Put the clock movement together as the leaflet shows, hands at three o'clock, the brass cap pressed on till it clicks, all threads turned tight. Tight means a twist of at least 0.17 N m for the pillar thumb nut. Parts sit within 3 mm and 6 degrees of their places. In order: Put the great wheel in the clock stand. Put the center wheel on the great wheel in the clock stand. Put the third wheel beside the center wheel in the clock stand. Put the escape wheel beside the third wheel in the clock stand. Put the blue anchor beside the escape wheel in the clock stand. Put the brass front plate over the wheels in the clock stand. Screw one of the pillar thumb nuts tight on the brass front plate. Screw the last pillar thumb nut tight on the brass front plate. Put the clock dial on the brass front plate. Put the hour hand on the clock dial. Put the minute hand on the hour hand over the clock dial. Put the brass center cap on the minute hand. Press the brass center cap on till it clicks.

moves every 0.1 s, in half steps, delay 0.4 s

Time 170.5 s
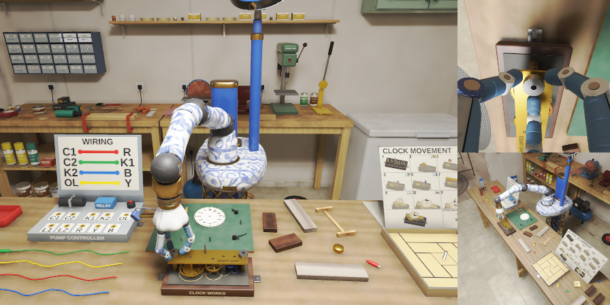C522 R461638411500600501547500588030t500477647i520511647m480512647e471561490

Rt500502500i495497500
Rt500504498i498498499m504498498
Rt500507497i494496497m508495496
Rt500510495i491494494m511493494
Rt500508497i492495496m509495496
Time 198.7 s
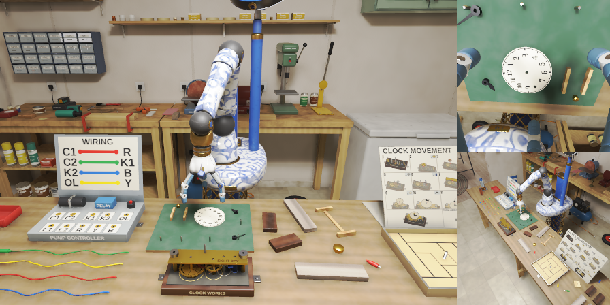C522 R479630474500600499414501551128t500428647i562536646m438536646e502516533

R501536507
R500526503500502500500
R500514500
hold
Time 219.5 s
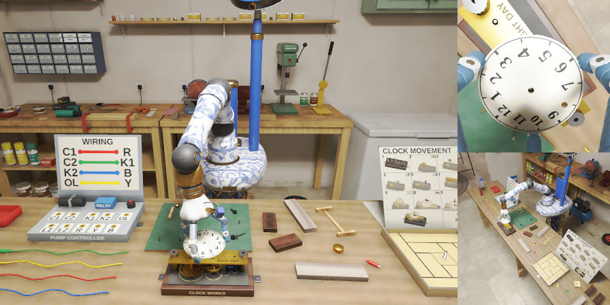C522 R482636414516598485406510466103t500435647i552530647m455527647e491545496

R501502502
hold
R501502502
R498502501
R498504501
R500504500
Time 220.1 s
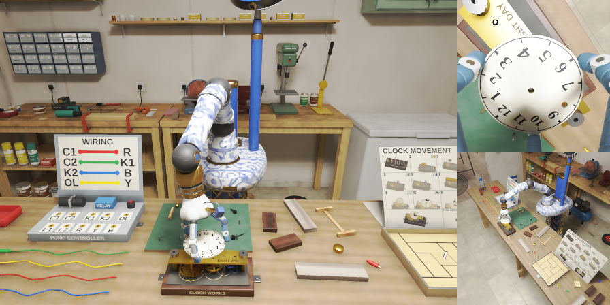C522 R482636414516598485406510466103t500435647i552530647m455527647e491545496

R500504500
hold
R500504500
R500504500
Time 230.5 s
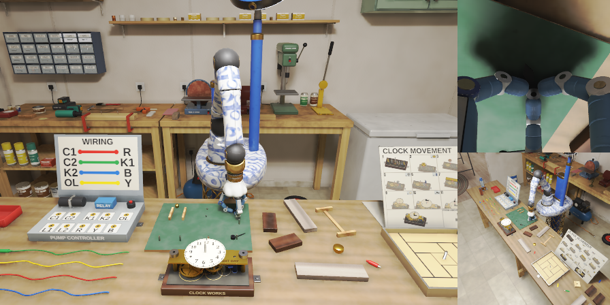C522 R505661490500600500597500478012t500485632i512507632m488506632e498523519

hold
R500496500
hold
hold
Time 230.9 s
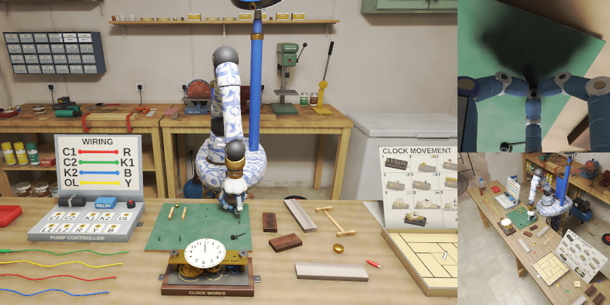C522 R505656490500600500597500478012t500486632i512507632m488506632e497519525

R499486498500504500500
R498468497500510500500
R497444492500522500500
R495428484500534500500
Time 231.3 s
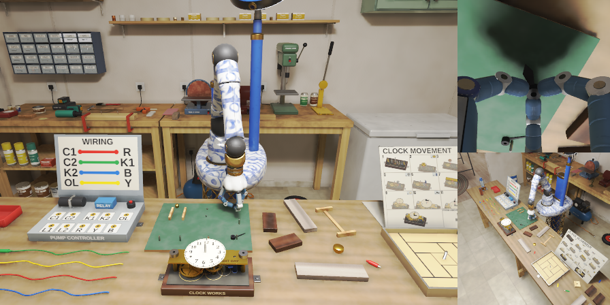C522 R505655490500600500597500478012t500485632i512507632m488506632e496519525

R490420465500546500500
R485422448502554499500
R481436436502558499500
R477450427500562500500
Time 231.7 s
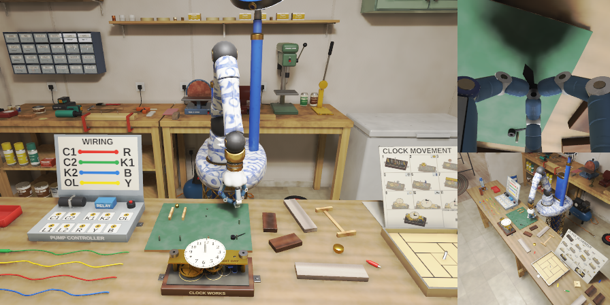C522 R505646489500600500594500467012t500485632i512507632m488506632e496515534

R474464421500566500500
R475476418500568500500
R475484418500568500500
R476490420500568500500
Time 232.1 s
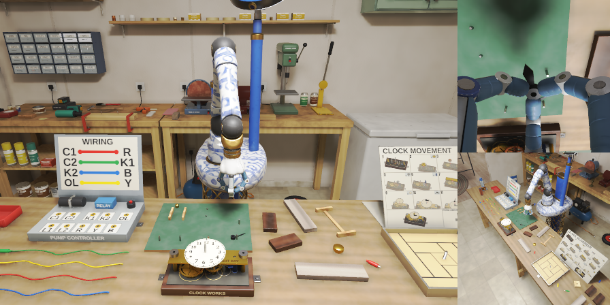C522 R502633480501600500578500438012t500485632i512507632m488506632e495514538

R475494418498568501500
R475498418498568501500
R476500417498568501500
R475502416497566500500
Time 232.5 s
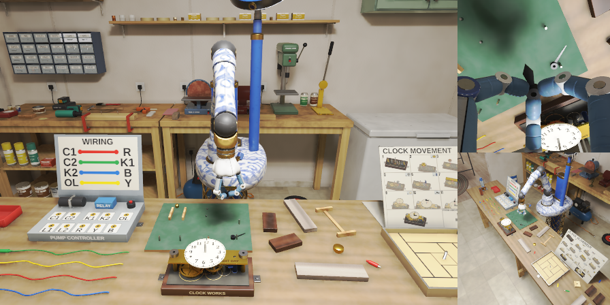C522 R497627463501600501540500408012t500485632i512507632m488506632e495517529

R474506414497564500500
R473508412497562500500
R473512410500558500500
R473516412500552500500
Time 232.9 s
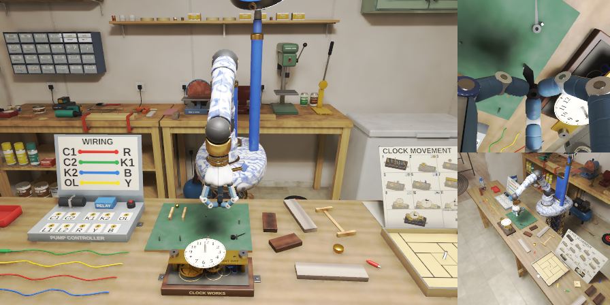C522 R491626446500600501490501400012t500485632i512507632m488506632e497525516

R477524424497542500500
R482530443497528500500
R490528467497516500500
R495526486498508501500
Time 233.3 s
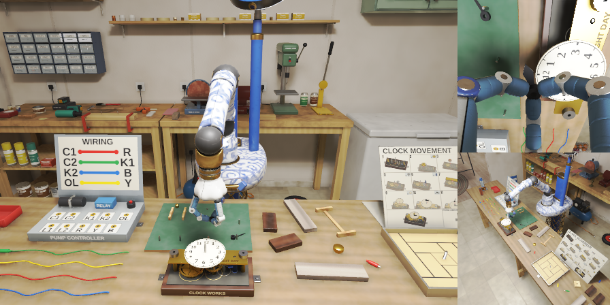C522 R485628425500600501444501417012t500485632i512507632m488506632e497542498

R499514498
hold
hold
R502500499
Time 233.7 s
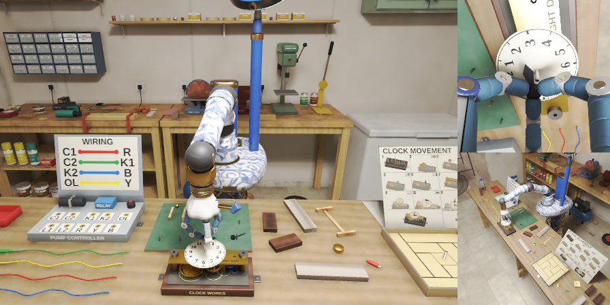C522 R482634414500600501429501429012t500485632i512507632m488506632e495551492

R503502498
R502504499
R500506500
R500506500
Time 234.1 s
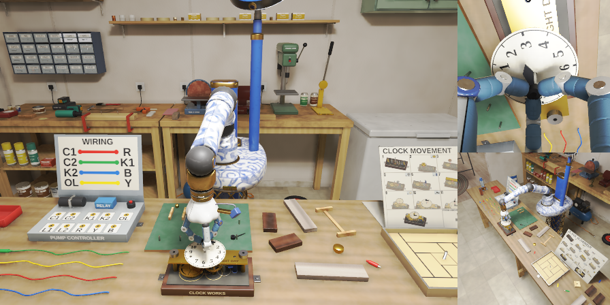C522 R482635415500600500429500430012t500485632i512507632m488506632e495551492

R500506500
R500506500
R500506500
R500504500t500501500i496497497m504498497
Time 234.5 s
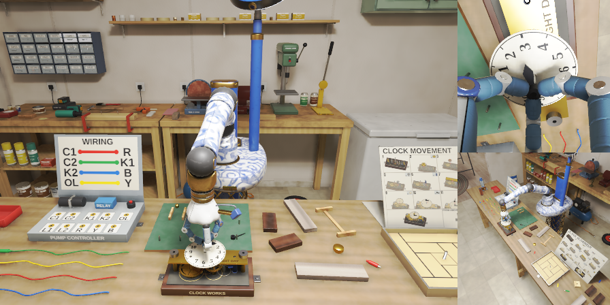C522 R482636414500600500429500430012t500485632i512507632m488506632e495552492

hold
hold
hold
R498512501
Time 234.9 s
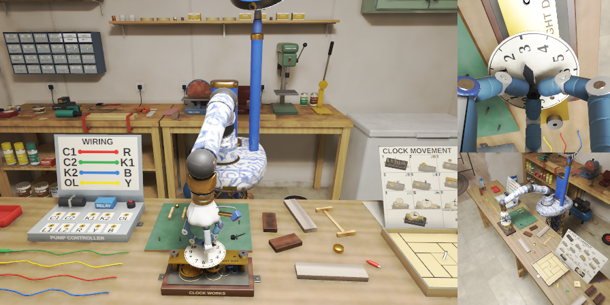C522 R482638414500600500429500430012t500485632i512507632m488506632e495553491

R498526501
R500526500
R500516500
R500506500499502498500
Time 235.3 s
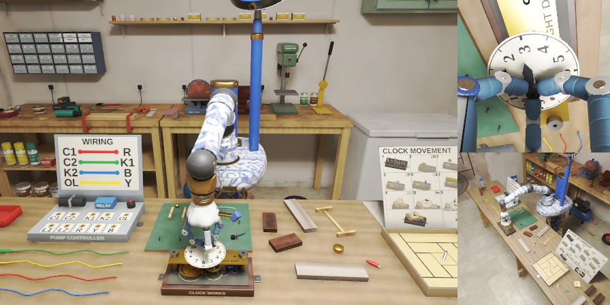C522 R482638414500600500429500430012t500485633i512506632m489506632e495553491

hold
hold
Ri497499498m503499499
Rt500501500i499500500m501500500
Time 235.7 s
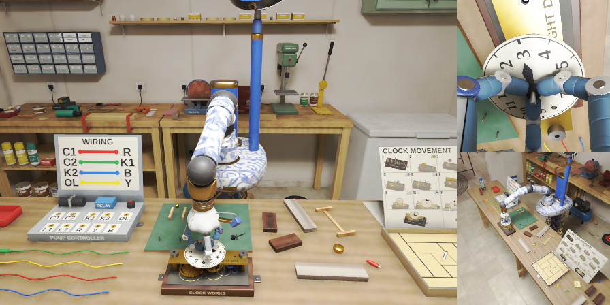C522 R482642414500600500429500430012t500485633i512506632m489506632e495554490

Rt500499500i501500500m499500500
Rt500498500i501501500m499501500
Rt500498500i502501500m498501500
Rt500497500i502501500
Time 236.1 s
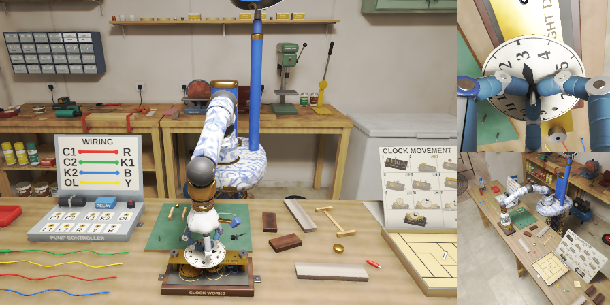C522 R482642414501600500428500430012t500485633i512506632m489506632e495554490

Rt500497500i503501500m497502500
Rt500498500i502502500m497502500
Rm497502500
Ri501502500
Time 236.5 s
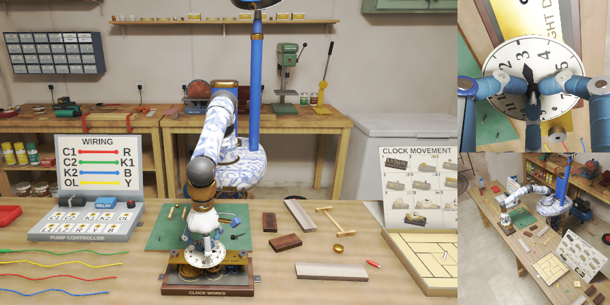C522 R482642414501600500428500430015t500483633i514507632m487507632e495554490

Rm499501500
hold
R500498500
R500484500
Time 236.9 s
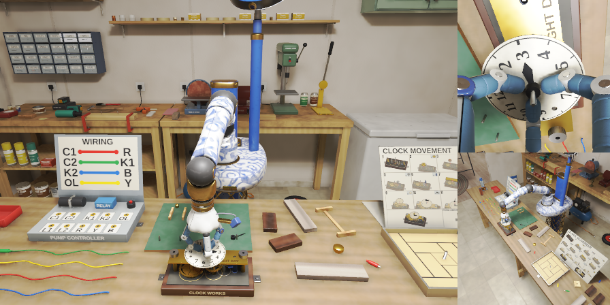C522 R482642414501600500428500430023t500480633i517509632m483509632e495554490

R500470500
R500462503
R498464501
R500476500
hold
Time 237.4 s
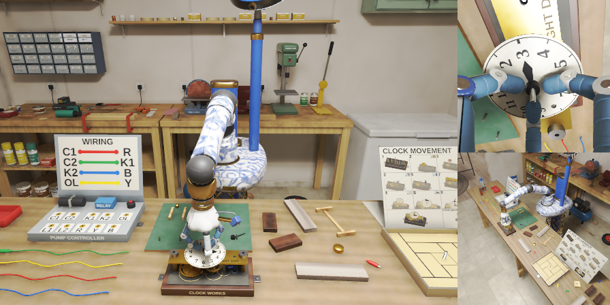C522 R482640414501600500428500430023t500480633i517509632m483509632e495554491

hold
hold
R502488506t500498500i502502500m498502500
R507476515
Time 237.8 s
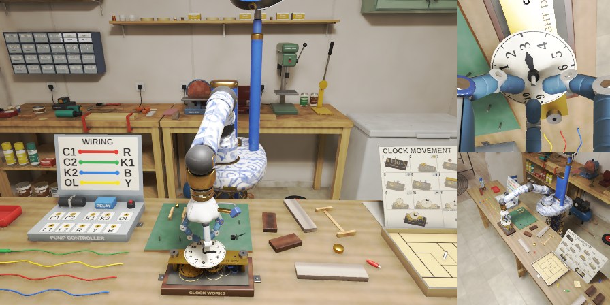C522 R482634414501600500428500430023t500480633i517509632m483509632e495551492

R521470540500498500500i502501500e524452532
R535474564500496500500
R549480586501496502500
R553492598501496502500
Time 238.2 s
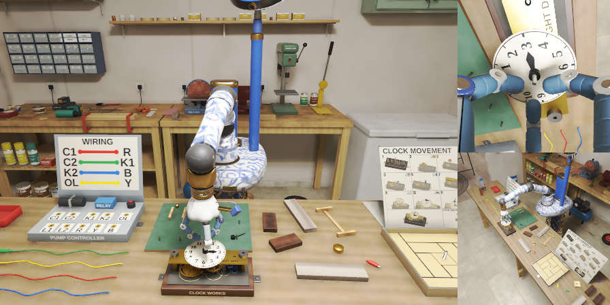C522 R482633415501600500428500430025t500479633i518510632m482510632e495550492

R554510602500494500500
R552528596502494499500
R544556580503494500500
R534578560503494500500
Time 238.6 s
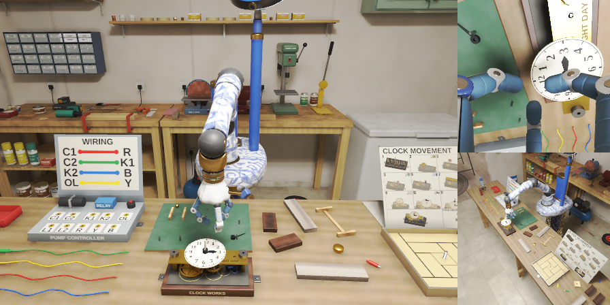C522 R490628429500600499430499428028t500478633i519511632m481511632e501538502

R521580537
R509568518502498499500
R503548508
R500532503
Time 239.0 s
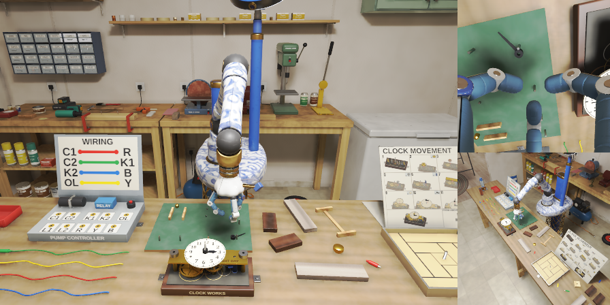C522 R500637448500600499433499425028t500478633i519511632m481511632e506527514

R500514500
R500504500
R500500500
hold
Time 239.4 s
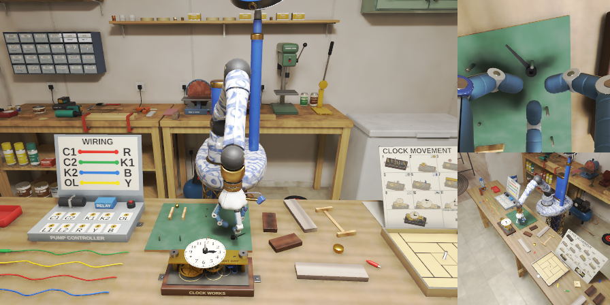C522 R502650451500600500434500424028t500478633i519511632m481511632e507531510

R500502500
R500512500500496500500
R500526503500494500500
R500538503498494501500
R500542503498496501500
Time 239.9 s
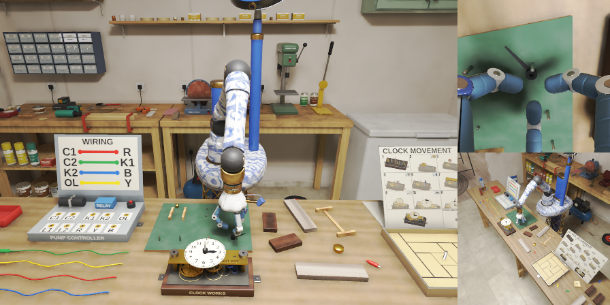C522 R502651451500600500434500425028t500478633i519511632m481511632e507531509

R498534501
R500522500
R500510500
hold
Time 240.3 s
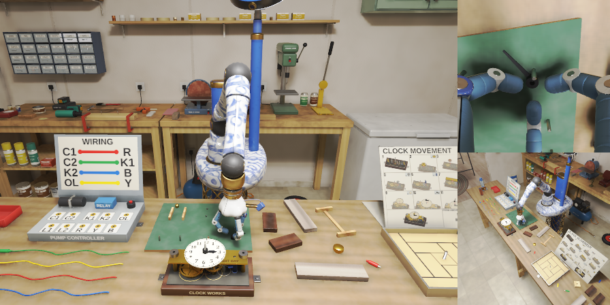C522 R502657452500600500437500422028t500478633i519511632m481511632e507534507

R500502500
hold
Rt500502501i498499500m502498500
R500502500t500504501i496498500m504497500
Rt500504501
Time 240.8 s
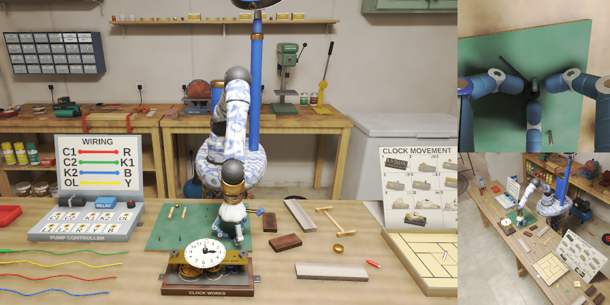C522 R502661452500600499438500422027t500479632i519511632m481511632e508536505

Rt500503501i496498500m504498500
Rt500502501i496498500m504498500
Rt500502501i496498500m504498500
Rt500500501i496498500m504498500
Rt500498501i500500499m501500499
Rt500499500i497498498m503498498
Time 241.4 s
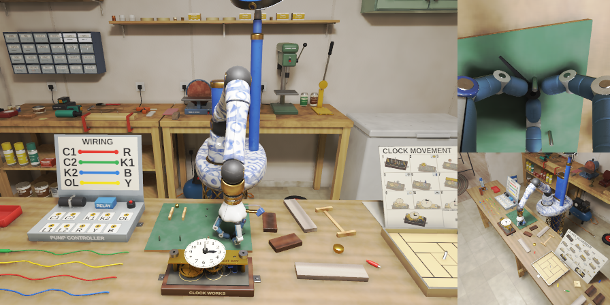C522 R502661452500600499438500422018t500484631i515509632m485508633e507536505

Rt500501499i496497496m504498496
Ri496498497m504498497
R500490500t500502500
R500480500i497498498
R500468500
R500464500
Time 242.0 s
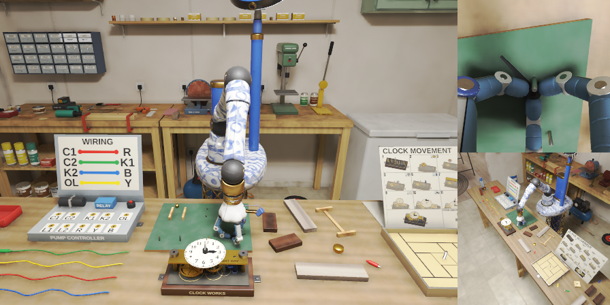C522 R502661452500600499437499422012t500485631i512507632m488507632e508536505

R500476500
hold
Ri497498499m503498499
hold
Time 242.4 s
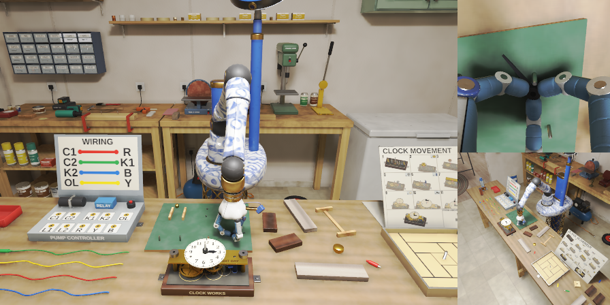C522 R502658452500600499438499422012t500485632i512507631m488507632e507534506

R498496501
R498484501500496500500
R499468498500490500500
R498444494501480502500
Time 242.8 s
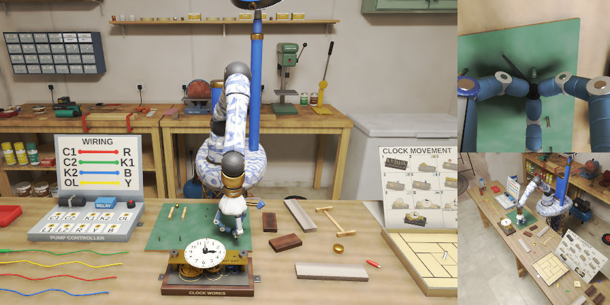C522 R502655452500600499438499422012t500485632i512507632m488507632e507533508

R493424488501470502500
R486414475500458500500t500503498m502497498
R478418462502450499500
R470434442502444499500
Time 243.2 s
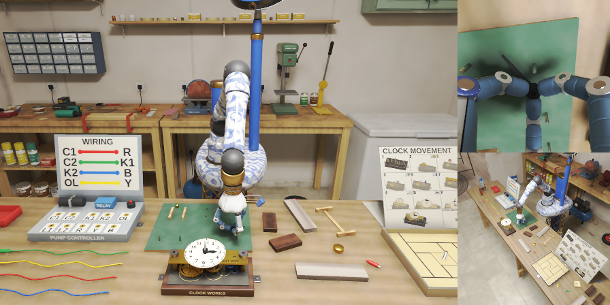C522 R502651452500600499440499420012t500485632i512506632m488507632e507531510

R462452428500442500500
R459474421500442500500
R456490417500442500500
R454504414500446500500
